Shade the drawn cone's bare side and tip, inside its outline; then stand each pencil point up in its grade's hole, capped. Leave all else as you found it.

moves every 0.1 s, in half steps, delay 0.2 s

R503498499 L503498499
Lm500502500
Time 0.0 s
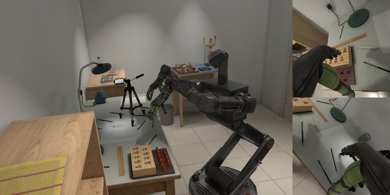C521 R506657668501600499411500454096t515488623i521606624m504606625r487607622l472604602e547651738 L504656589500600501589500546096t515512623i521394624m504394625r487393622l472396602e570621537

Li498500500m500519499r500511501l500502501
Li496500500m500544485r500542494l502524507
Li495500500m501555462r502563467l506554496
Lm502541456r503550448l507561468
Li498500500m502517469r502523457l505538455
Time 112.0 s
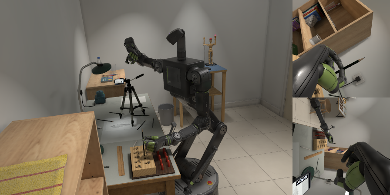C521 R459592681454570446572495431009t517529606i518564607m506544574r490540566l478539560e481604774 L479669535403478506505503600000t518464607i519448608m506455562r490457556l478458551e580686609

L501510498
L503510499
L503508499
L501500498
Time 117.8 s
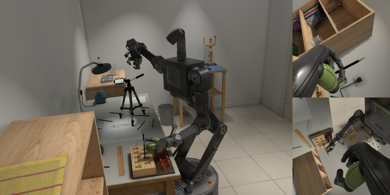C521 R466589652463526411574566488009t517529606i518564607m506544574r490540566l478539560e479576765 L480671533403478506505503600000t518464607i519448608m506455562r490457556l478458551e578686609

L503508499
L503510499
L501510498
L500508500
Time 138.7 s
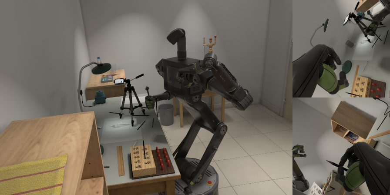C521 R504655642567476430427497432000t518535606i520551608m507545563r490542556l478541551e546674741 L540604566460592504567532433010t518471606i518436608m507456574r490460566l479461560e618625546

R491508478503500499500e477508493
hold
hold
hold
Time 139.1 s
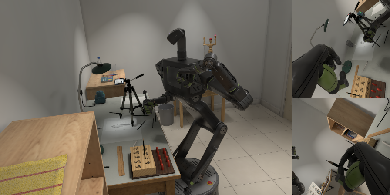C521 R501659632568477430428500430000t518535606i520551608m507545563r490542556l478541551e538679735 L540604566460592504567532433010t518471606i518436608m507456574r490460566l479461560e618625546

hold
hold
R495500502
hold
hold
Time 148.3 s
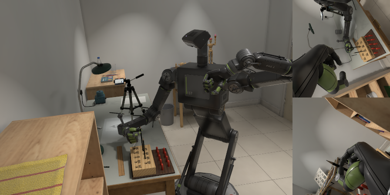C521 R480663545589477462461500408000t518535606i519551609m507545563r490543556l478541551e498677641 L563598508435570469536491407010t518471606i518436608m507456574r490460566l479461560e669582509

L493500510458546527500
L491500509452544521500
L485498508448542515500
L477496507450536507500
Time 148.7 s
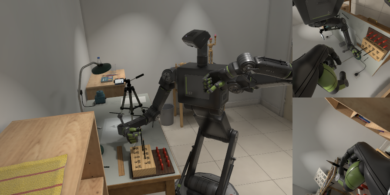C521 R480663545589477462461500408000t518535606i519551609m507546562r490543556l478541551e498677641 L559596510414548480505469405010t518471606i518436608m507456574r490460566l479461560e669585508

L473494505456532503500
L476492504464526501500
L481494502474518499500
L490496502487508500500
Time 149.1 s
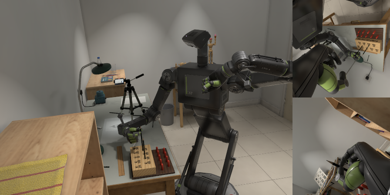C521 R480663545589477462461500408000t518535606i519551609m507546562r490543556l478541551e498677641 L554595511408537490484438423010t518471606i518436608m507456574r490460566l479461560e663578506

L499498502496502500500
hold
hold
hold
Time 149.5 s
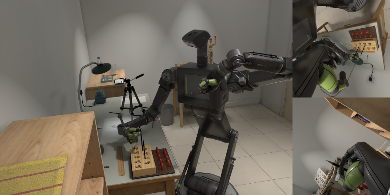C521 R480663545589477462461500408000t518535606i519551609m507546562r490543556l478541551e498677641 L552595511407536492479431431010t518471606i518436608m507456574r490460566l479461560e661576506

R501498498
R501498494
R502498492
R502498492
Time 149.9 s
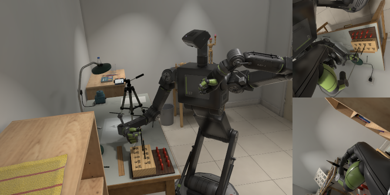C521 R480663545589477462461500408000t518535606i519551609m507546562r490543556l478541551e498677641 L552595511407536492479431430010t518471606i518436608m507456574r490460566l479461560e661576506

R502502496
R500508500
R501510503
R501508503
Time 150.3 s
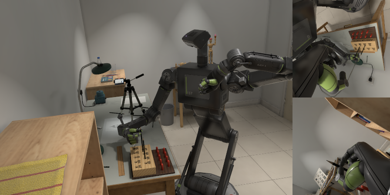C521 R480663543589477462461500408000t518535606i519551609m507546562r490543556l478541551e497677639 L552595511407536492479431430010t518471606i518436608m507456574r490460566l479461560e661576506

R501508503
R499508502
R499510502
R499510502
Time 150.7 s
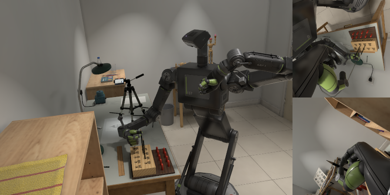C521 R480666543589477462461500408000t518535606i519550609m507546562r490543556l478541551e498678639 L552595511407536492479431430010t518471606i518436608m507456574r490460566l479461560e661576506

R501496503
hold
hold
hold
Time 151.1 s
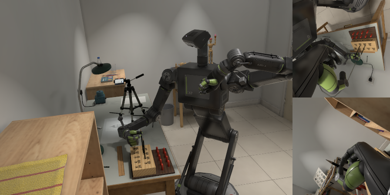C521 R481666543590477462461500408000t519535606i519550608m507546562r490543556l478541551e498678639 L553595511407536492479431430010t518471606i518436608m507456574r490460566l479461560e661576506

hold
hold
R500492500
R500486500
R502490496
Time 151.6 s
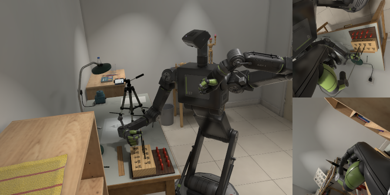C521 R480666543589477462461500408000t519535606i519550608m507546562r490543556l478541551e498678639 L552595511407536492479431430010t518471606i518436608m507456574r490460566l479461560e661576506

R501496494
hold
hold
hold
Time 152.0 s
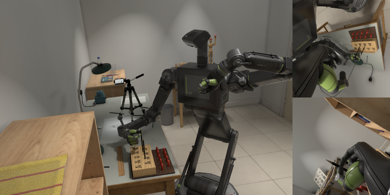C521 R480664542589477462461500408000t519535606i519550608m507546562r490543556l478541551e497678638 L552595511407536492479431430010t518471606i518436608m507456574r490460566l479461560e661576506

hold
hold
R504498502
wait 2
Rt499511494
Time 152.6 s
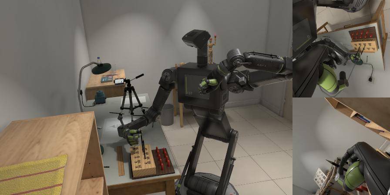C521 R481664542589477462461500408000t519535606i519550608m507546562r490543556l478541551e498678638 L552595511407536492479431430010t518471606i518436608m507456574r490460566l479461560e661576506

hold
hold
R498502504
R498508504
R499510502
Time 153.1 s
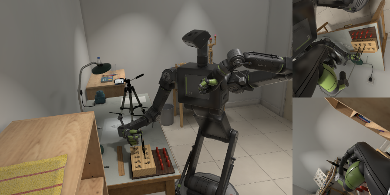C521 R481664542589477462461500408000t518535606i519550608m507546562r490543556l478541551e498678638 L552595511407536492479431430010t518471606i518436608m507456574r490460566l479461560e661576506

R499508502
R499508502
R501498503
hold
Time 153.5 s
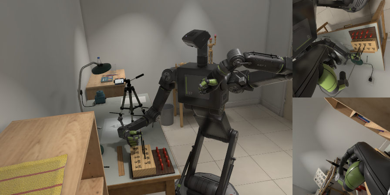C521 R480666542589477462461500408000t519535606i519550608m507546562r490543556l478541551e498678638 L552595511407536492479431430010t518471606i518436608m507456574r490460566l479461560e661576506

hold
hold
hold
hold
R500492500
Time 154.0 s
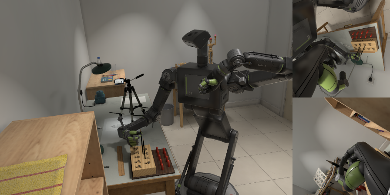C521 R480666542589477462461500408000t518535606i519550608m507546562r490543556l478541551e498678638 L552595511407536492479431430010t518471606i518436608m507456574r490460566l479461560e661576506

R499488502
R496490505
R492496507
R494498508
hold
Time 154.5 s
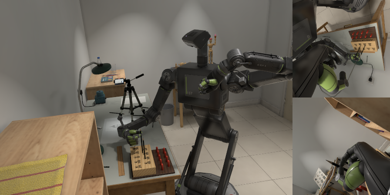C521 R480665543589477462461500408000t518535606i519550608m507546562r490543556l478541551e497677638 L552595511407536492479431430010t518471606i518436608m507456574r490460566l479461560e661576506

hold
hold
R502500501
R502504501
R502506501
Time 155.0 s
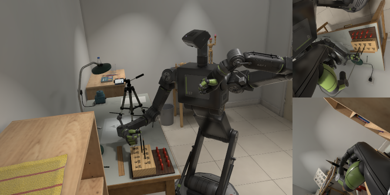C521 R479665543589477462461500408000t518535606i519550608m507546562r490543556l478541551e497677638 L552595511407536492479431430010t518471606i518436608m507456574r490460566l479461560e661576506

R502508501
R501508503
R501498503
hold
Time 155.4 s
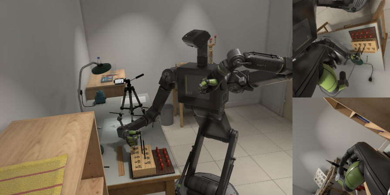C521 R479666543589477462461500408000t518535606i519550608m507546562r490543556l478541551e498678638 L552595511407536492479431430010t518471606i518436608m507456574r490460566l479461560e661576506

hold
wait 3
R499492502
R502488501
R510490498
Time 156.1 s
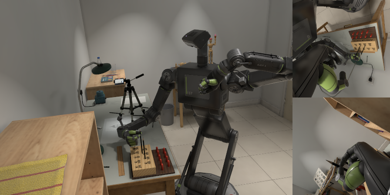C521 R479666543589477462461500408000t518535606i519550608m507546562r490543556l478541551e497677638 L552595511407536492479431430010t518471606i518436608m507456574r490460566l479461560e661576506

R515496496
R512498497
hold
hold
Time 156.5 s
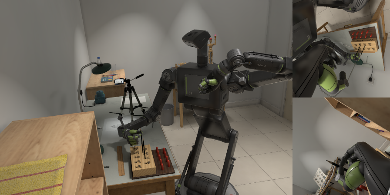C521 R481665542589477462461500408000t518535606i519550608m507546562r490543556l478541551e498678638 L552595511407536492479431430010t518471606i518436608m507456574r490460566l479461560e661576506

hold
R499500502
R499504502
R499506502
R499508502
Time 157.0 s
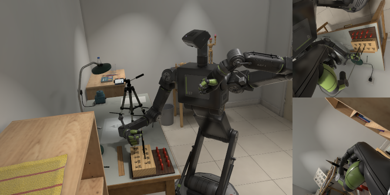C521 R481665542589477462461500408000t518535606i519550608m507546562r490543556l478541551e499678638 L552595511407536492479431430010t518471606i518436608m507456574r490460566l479461560e661576506

R501510503
R501498503
hold
hold
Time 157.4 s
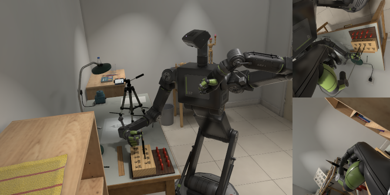C521 R481666542590477462461500408000t518535606i519550608m507546562r490543556l478541551e499678638 L552595511407536492479431430010t518471606i518436608m507456574r490460566l479461560e661576506

hold
hold
hold
R502492501
R499486502
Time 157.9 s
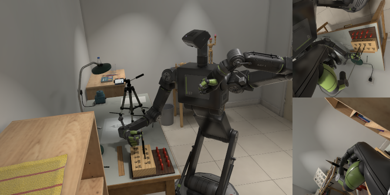C521 R481666542589477462461500408000t518535606i519550609m507546562r490543556l478541551e499678638 L552595511407536492479431430010t518471606i518436608m507456574r490460566l479461560e661576506

R490490506
R483494512
R489498510
hold
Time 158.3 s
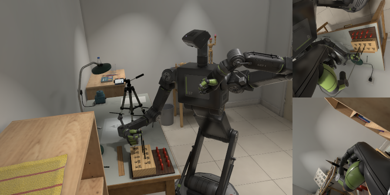C521 R479665543589477462461500408000t518535606i519550609m507546562r490543556l478541551e498677639 L552595511407536492479431430010t518471606i518436608m507456574r490460566l479461560e661576506

hold
R501498503
hold
R501504503
R501508503
R501510503
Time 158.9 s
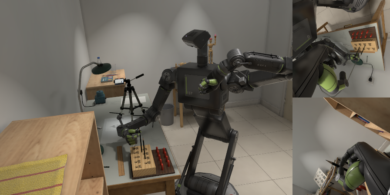C521 R479665544589477462461500408000t518535606i519550609m507546562r490543556l478541551e497677639 L552595511407536492479431430010t518471606i518436608m507456574r490460566l479461560e661576506

R501508503
R501498503
hold
hold
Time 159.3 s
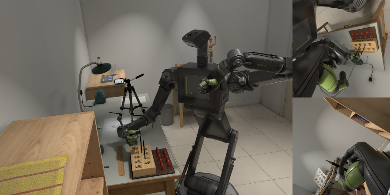C521 R479666544590477462461500408000t518535606i519550608m507546562r490543556l478541551e498678638 L552595511407536492479431430010t518471606i518436608m507456574r490460566l479461560e661576506

R500498500
hold
hold
L502500501503498499500
L502510496512490497500
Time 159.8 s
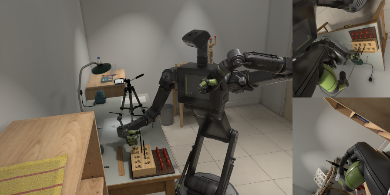C521 R479666544589477462461500408000t518535606i519550609m507546562r490543556l478541551e498678638 L552595511407536492479431430010t518471606i518436608m507456574r490460566l479461560e661576506

L503522490524480496500
L502534486536472491500
L502540486545468486500
L501544485549464486500
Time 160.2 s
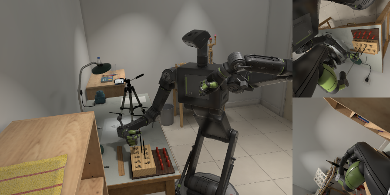C521 R479666544589477462461500408000t518535606i519550609m507546562r490543556l478541551e498678638 L553600509411542486487445417010t518471606i518436608m507456574r490460566l479461560e662578505

L501548485548462488500
L503550484545460489500
L504550482543458490500
L503546484536460491500
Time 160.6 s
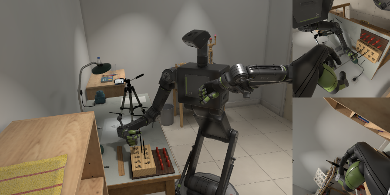C521 R479666544589477462461500408000t518535606i519550609m507546562r490543556l478541551e498678638 L553611505421558480509479403010t518471606i518436608m507456574r490460566l479461560e663582504

L502540487529464490500
L500530491522472491500
L496520494517480493500
L498510499509488495500
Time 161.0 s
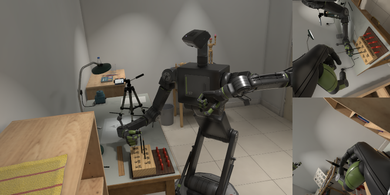C521 R479666544589477462461500408000t518535606i519550609m507546562r490543556l478541551e498678638 L554620501431568476532499405010t518471606i518436608m507456574r490460566l479461560e665585504

hold
L501498503
hold
hold
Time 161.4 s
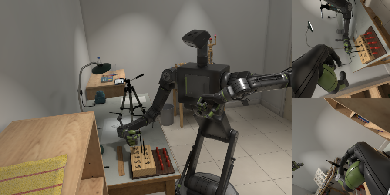C521 R479666544589477462461500408000t518535606i519550609m507546562r490543556l478541551e498678638 L554623501435571475539503408010t518471606i518436608m507456574r490460566l479461560e665585504

R499492502
R502488501
R513490495
R525496490
R518498491
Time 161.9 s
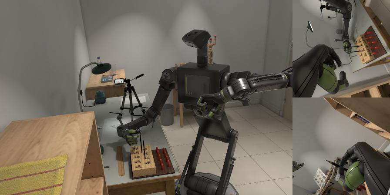C521 R479665544589477462461500408000t518535606i519550609m507546562r490543556l478541551e497677639 L554623501435571475539503408010t518471606i518436608m507456574r490460566l479461560e665585504

R505498498
hold
hold
hold
R501502503
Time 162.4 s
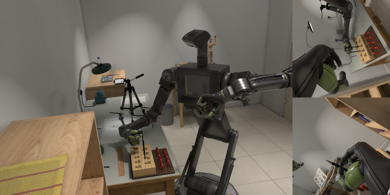C521 R482665542589477462461500408000t518535606i519550609m507546562r490543556l478541551e499678638 L554623501435571475539503408010t518471606i518436608m507456574r490460566l479461560e665585504

R501506503
R501508503
R501508503
R501510503
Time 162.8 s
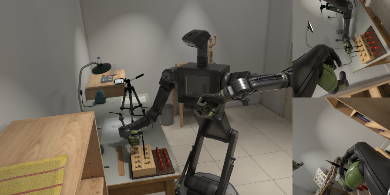C521 R482666542589477462461500408000t518535606i519550609m507546562r490543556l478541551e499678638 L554623501435571475539503408010t518471606i518436608m507456574r490460566l479461560e665585504

R499510502
R500508500
R502508501
R501508503
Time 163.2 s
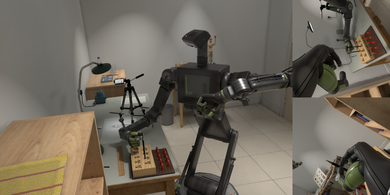C521 R482668542589477462461500408000t518535606i519550609m507546562r490543556l478541551e500679638 L554623501435571475539503408010t518471606i518436608m507456574r490460566l479461560e665585504

R501508503
R499508502
R499508502
R501508503
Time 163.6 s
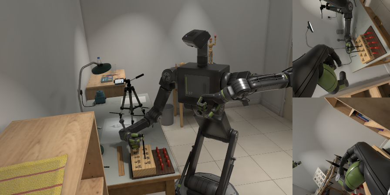C521 R482671542589477462461500408000t517535606i519550609m507546562r490543556l478541551e500679637 L554623501435571475539503408010t518471606i518436608m507456574r490460566l479461560e665585504

R501508503
R499510502
R499508502
R501508503
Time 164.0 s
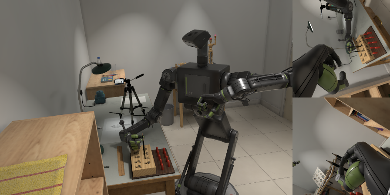C521 R482673542589477462461500408000t517535606i519550609m507546562r490543556l478541551e500679636 L554623501435571475539503408010t518471606i518436608m507456574r490460566l479461560e665585504

R501508503
hold
hold
hold
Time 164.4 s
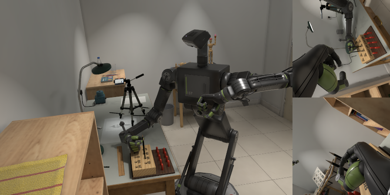C521 R482675542589477462461500408000t517535606i519550609m507546562r490543556l478541551e501679636 L554623501435571475539503408010t518471606i518436608m507456574r490460566l479461560e665585504

L534488503506498510500
L570478507515496520500
L598476514519494525500
R504498502 L609478519521490526500e574660582
L616480522521486521500e553662597
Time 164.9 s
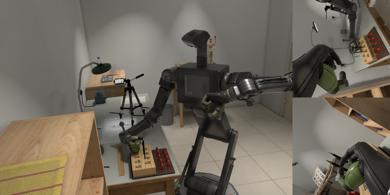C521 R482675542590477462461500408000t517535606i519550609m507546562r490543556l478541551e501679636 L563620501428566478540514409010t518471606i518436608m507456574r490460566l479461560e677603512

L621482525521482512500e531642602
L619480529521478499500e517602590
L616478527518474486500e510560571
L606474524516472477500e510524549
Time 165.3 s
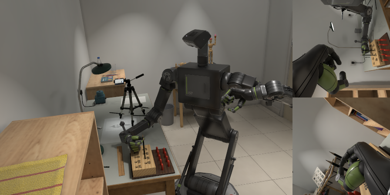C521 R483675542590477462461500408000t517535606i519550609m507546562r490543556l478541551e501679636 L585616505422559479546531417010t518471606i518436608m507456574r490460566l479461560e685629529

L593472525516472472500e510500529
L572474521515474474500
L554480517512478479500
L531486510507486486500
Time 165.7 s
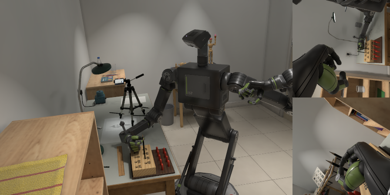C521 R483675542590477462461500408000t517535606i519550609m507546562r490543556l478541551e501679636 L611611511438573471568532434010t518471606i518436608m507456574r490460566l479461560e688636541

hold
hold
hold
hold
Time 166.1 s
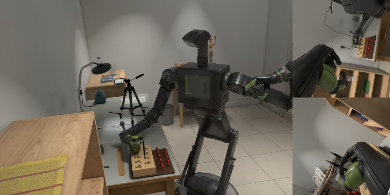C521 R483675542590477462461500408000t517535606i519550609m507546562r490543556l478541551e501679636 L617609512447579470576529442010t518471606i518436608m507456574r490460566l479461560e688635541

hold
hold
L497498501
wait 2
R497500501t499510495i502489492
R494498504500502500500t500504498i501495497
R477492524503504504500t500499500i500501500
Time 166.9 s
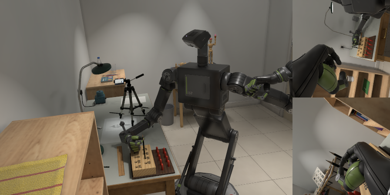C521 R483675542590477462461500408000t517535606i519550609m507546562r490543556l478541551e500679636 L617609512447579470576529442010t518471606i518436608m507456574r490460566l479461560e688635541

R461486552507508508500t500497500i499503500
R459484585515516514500t500495501i499504500 L497498501
R469484611525524521500t500490502i498514500m500498503r500498504l500500502
R487486625532528526500t501496500i499512499m500499503r500499503l501498505
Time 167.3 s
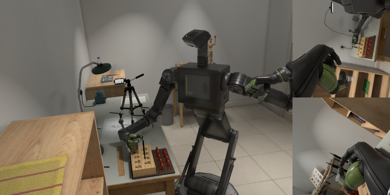C521 R477674550588483456456502410000t517534606i519552609m507546562r490543556l478541551e499677647 L617609512447579470576529442010t518471606i518436608m507456574r490460566l479461560e688635541

R502488625534528527500i499508499m500499508r500498507l500499504
R514490622533526525500m500499507r500500504
R522490621533526523500t500501500m500500507r500500504l501499503
R525492619533524520500r500500502
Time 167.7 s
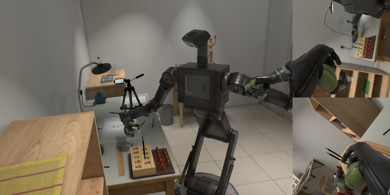C521 R474672577577512437436512424011t518528606i518565608m507544568r490541561l478540555e509666679 L617609512447579470576528441010t518471606i518436608m507456574r490460566l479461560e688635541

R530494617532522516500r500500502l501499503
R533498616532522511500m500500501e618452550
R532506613531524508500r500499501e636488508
R519530594534534508500r500499501l500500501e633514473
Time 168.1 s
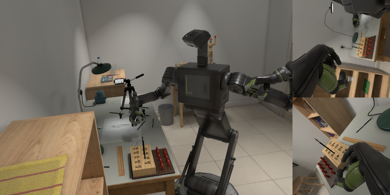C521 R480671603560540431421520442011t518529606i517565608m507544573r490541564l479539558e531652697 L617609512447579470576528441010t518471606i518436608m507456574r490460566l479461560e688635541

R499552562536544504500e602514467
R463554507531546495500r500500501e525524476
R430534462523542484500e442540481
R417482447513528468500
